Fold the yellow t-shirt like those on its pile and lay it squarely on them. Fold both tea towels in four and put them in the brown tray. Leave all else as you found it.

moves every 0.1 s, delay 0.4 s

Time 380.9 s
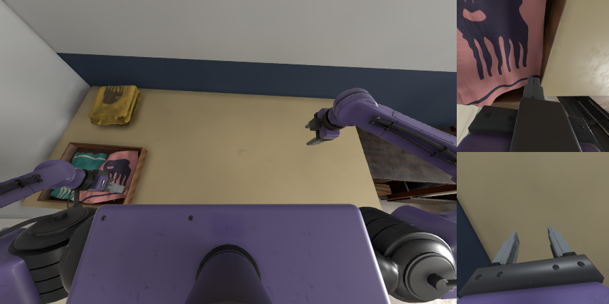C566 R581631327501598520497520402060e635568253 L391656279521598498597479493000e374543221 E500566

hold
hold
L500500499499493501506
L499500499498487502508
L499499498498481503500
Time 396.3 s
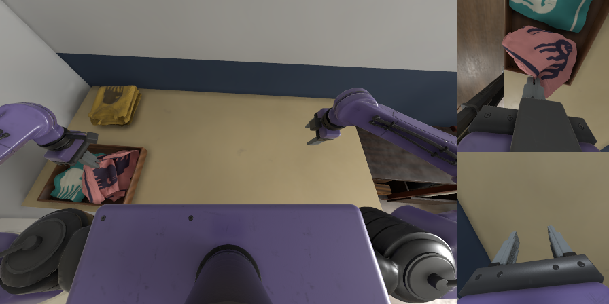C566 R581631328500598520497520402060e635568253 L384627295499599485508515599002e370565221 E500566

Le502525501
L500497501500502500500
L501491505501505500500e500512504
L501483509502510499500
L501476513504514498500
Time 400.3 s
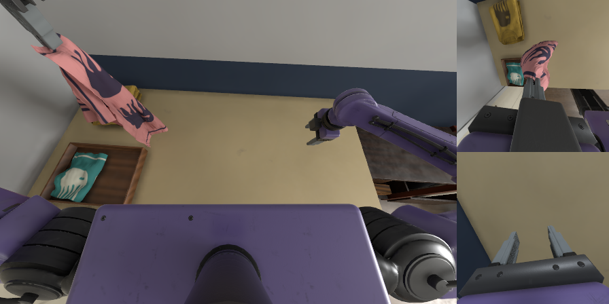C566 R581631328501598520497520402060e635568253 L410548337479597512589524461002e382534267 E500566

L528488511505519507500e511491508
L529489510505519507500e511492508
L531491510505519507500
L532492509505518506500
L532493508505518506500
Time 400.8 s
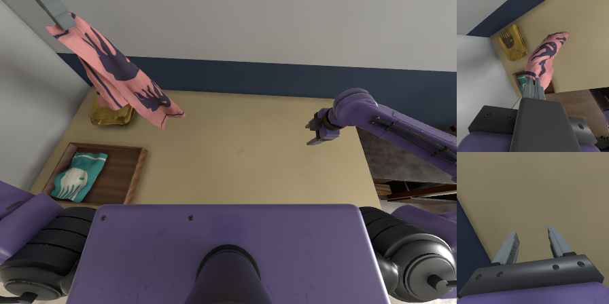C566 R581631327501598520497520402060e635568253 L420543341475594524574535443002e386530271 E500566

L533494507506518506500
L534495505508518505500
L536496504509518503500e504509514
L537496503510518502500
L538497503510518502500
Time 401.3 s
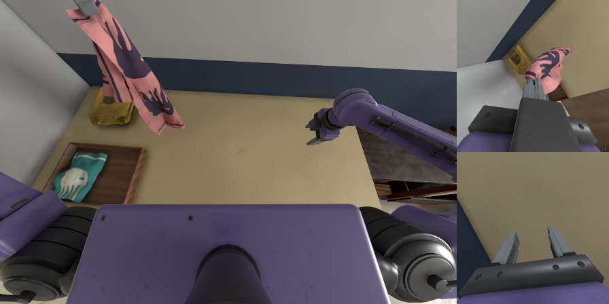C566 R581631327501598520497520402060e634568253 L433539346474589538552546428002e391528275 E500566

L538498503510518502500
L540499502509518502500
L540499500509518502500e506510516
L541500500510518502500
L541500499510518502500
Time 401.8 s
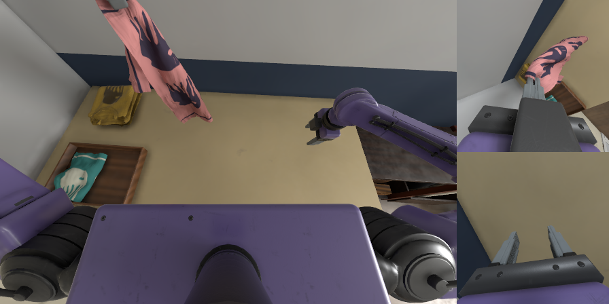C566 R581631327501598520497520402060e635568253 L449537347481581555530558424002e393530281 E500566

L538501500509517502500
L534500499508515502500
L527501499506512501500e507509511
L520500499505509501500
L513501500503506500500
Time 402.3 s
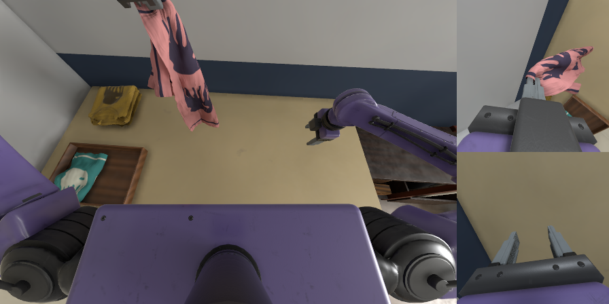C566 R581631327501598520497520402060e634568253 L466537348495572569508569428002e396534287 E500566

L507500500
hold
hold
hold
hold
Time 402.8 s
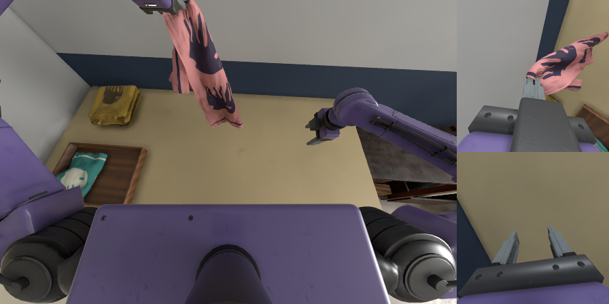C566 R581631327500598520497520402060e634568253 L477537348505566575496575434002e399536291 E500566

hold
hold
hold
hold
hold
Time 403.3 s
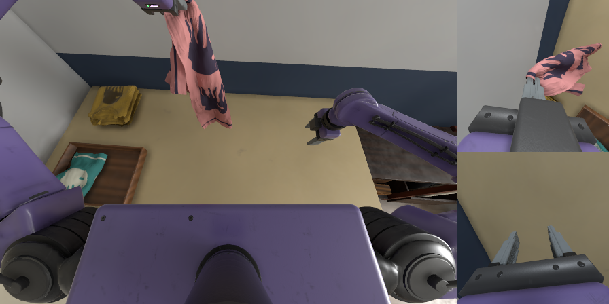C566 R581631327501598520497520402060e634568253 L477537348506566575496575434002e400536292 E500566

hold
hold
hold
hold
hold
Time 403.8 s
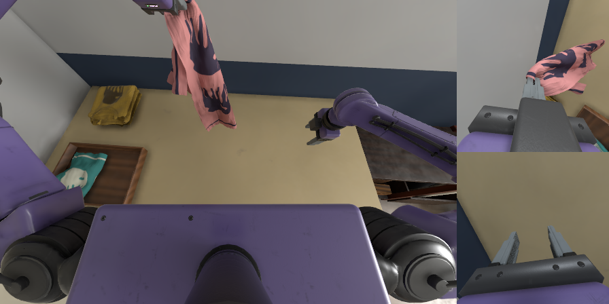C566 R581631327501598520497520402060e634568253 L477537348505566575496575434002e399536292 E500566

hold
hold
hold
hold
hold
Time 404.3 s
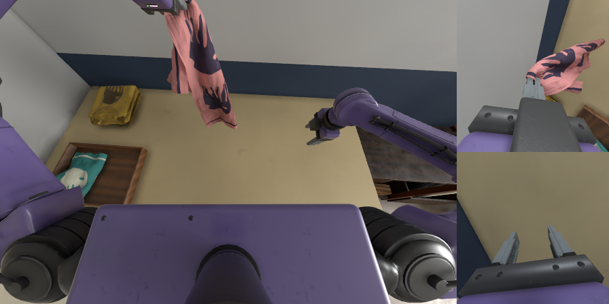C566 R581631327501598520497520402060e634568253 L477537348505566575496575434002e399536292 E500566

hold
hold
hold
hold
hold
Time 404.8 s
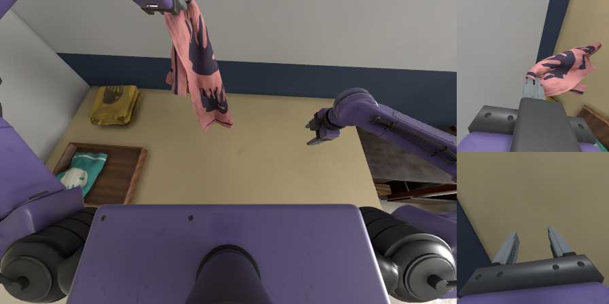C566 R581631327501598520497520402060e634568253 L477537348505566575496575434002e399536292 E500566

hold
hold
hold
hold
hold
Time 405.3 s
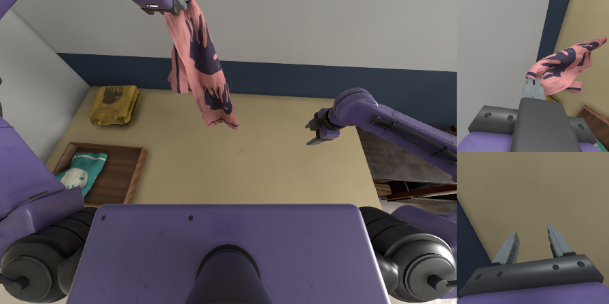C566 R581631327501598520497520402060e634568253 L477537348505566575496575434002e400536292 E500566

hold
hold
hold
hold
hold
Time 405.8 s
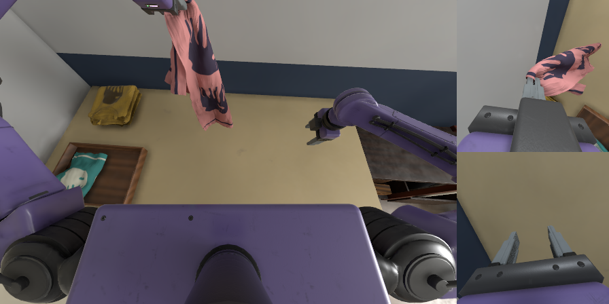C566 R581631327501598520497520402060e634568253 L477537348505566575496575434002e399536292 E500566

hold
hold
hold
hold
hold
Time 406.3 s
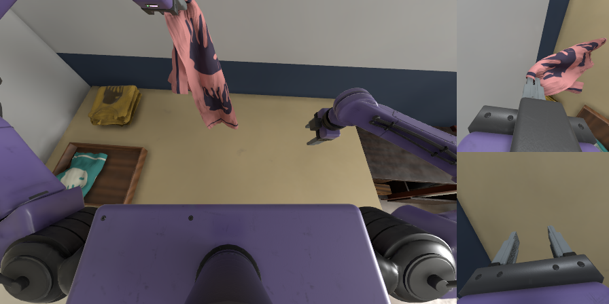C566 R581631327501598520497520402060e634568253 L477537348505566575496575434002e399536292 E500566

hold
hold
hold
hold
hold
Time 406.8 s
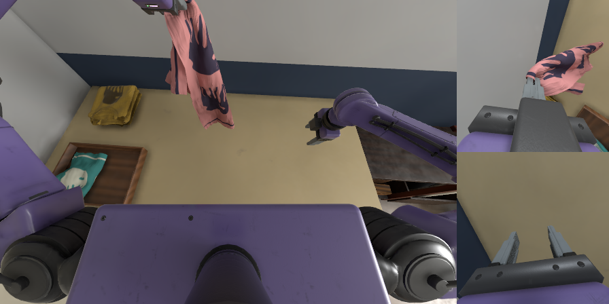C566 R581631327501598520497520402060e634568253 L477537348505566575496575434002e399536292 E500566

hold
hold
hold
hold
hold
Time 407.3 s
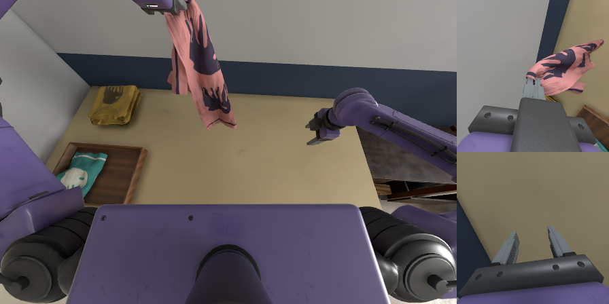C566 R581631327501598520497520402060e634568253 L477537348505566575496575434002e399536292 E500566

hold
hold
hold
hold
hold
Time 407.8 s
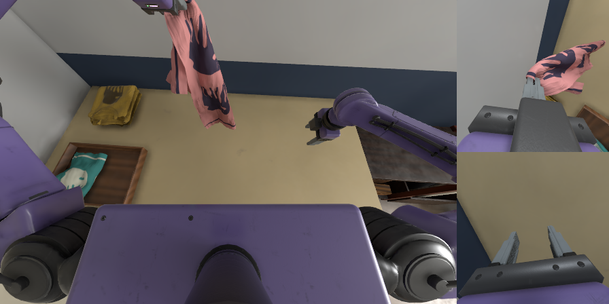C566 R581631327501598520497520402060e634568253 L477537348505566575496575434002e399536292 E500566

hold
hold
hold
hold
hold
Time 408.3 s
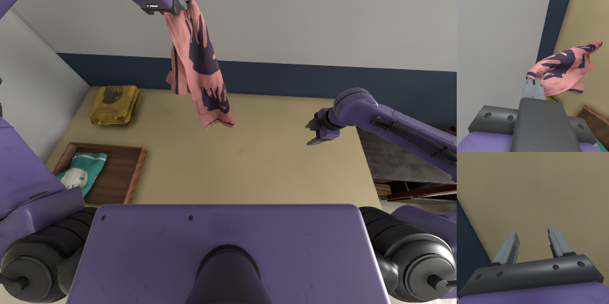C566 R581631327501598520497520402060e634568253 L477537348505566575496575434002e399536292 E500566

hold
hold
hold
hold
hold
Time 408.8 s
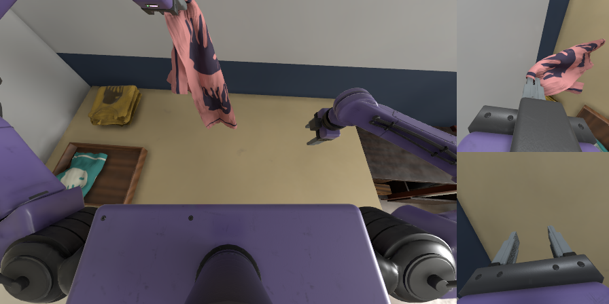C566 R581631327501598520497520402060e634568253 L477537348505566575496575434002e399536292 E500566

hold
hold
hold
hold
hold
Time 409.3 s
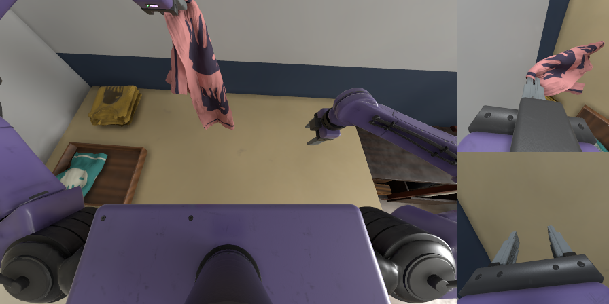C566 R581631327501598520497520402060e634568253 L477537348505566575496575434002e399536292 E500566

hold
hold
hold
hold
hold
